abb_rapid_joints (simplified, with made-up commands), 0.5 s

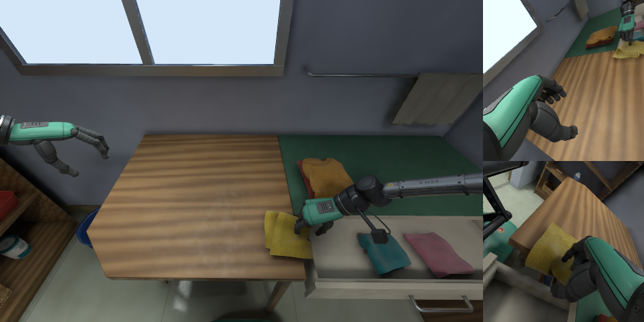R joints 104 53 -148 101 -20 28 75, 376 -201 812, 0 6 -100, 4 100 5, 31, tips 15 14 124, 15 77 126, 6 44 75, -10 40 66, -21 39 59. L joints 39 89 -40 95 133 -60 -55, 445 376 1041, 1 -26 -97, -65 73 -20, 60, tips 15 -9 125, 21 -84 125, 4 -84 125, -13 -84 121, -28 -87 109. Torso joints 317. Base. Head 0 41. Camera 109 0 1376, 71 0 -70, 0 -100 0
T_ROB_R: MoveAbsJ [104.3,53.4,-147.7,100.5,-20.4,27.9,74.8], v10, fine, tool0;
T_ROB_R: g_MoveTo 30.8;
T_ROB_R: Set_thumb [15.1,14.5,124.3];
T_ROB_R: Set_index [15.0,76.9,125.6];
T_ROB_R: Set_middle [6.1,43.6,74.7];
T_ROB_R: Set_ring [-9.8,40.2,66.5];
T_ROB_R: Set_little [-21.0,39.0,59.5];
T_ROB_L: MoveAbsJ [39.1,89.0,-40.4,94.7,133.4,-59.8,-55.1], v10, fine, tool0;
T_ROB_L: g_MoveTo 59.6;
T_ROB_L: Set_thumb [15.1,-9.4,124.6];
T_ROB_L: Set_index [20.9,-83.8,125.0];
T_ROB_L: Set_middle [3.9,-84.3,125.2];
T_ROB_L: Set_ring [-12.8,-84.3,121.3];
T_ROB_L: Set_little [-27.9,-86.8,109.4];
Set_torso [316.9];
Set_base [0.0,0.0,0.0];
Set_head [-0.1,41.2];

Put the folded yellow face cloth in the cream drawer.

T_ROB_R: MoveAbsJ [91.1,64.7,-130.7,97.2,-18.5,39.1,66.9], v150, fine, tool0;
T_ROB_R: g_MoveTo 31.9;
T_ROB_R: Set_thumb [15.2,14.4,124.3];
T_ROB_R: Set_index [15.0,79.7,125.8];
T_ROB_R: Set_middle [6.1,43.7,74.2];
T_ROB_R: Set_ring [-10.7,40.3,65.8];
T_ROB_R: Set_little [-20.6,39.0,59.5];
T_ROB_L: MoveAbsJ [39.2,89.1,-40.3,94.8,133.4,-59.9,-55.0], v10, fine, tool0;
T_ROB_L: g_MoveTo 60.0;
T_ROB_L: Set_thumb [15.0,-10.0,124.6];
T_ROB_L: Set_index [20.9,-83.6,125.0];
T_ROB_L: Set_middle [3.9,-83.9,125.2];
T_ROB_L: Set_ring [-12.7,-84.1,121.3];
T_ROB_L: Set_little [-27.6,-86.3,109.4];
Set_torso [316.1];
Set_base [0.0,0.1,0.0];
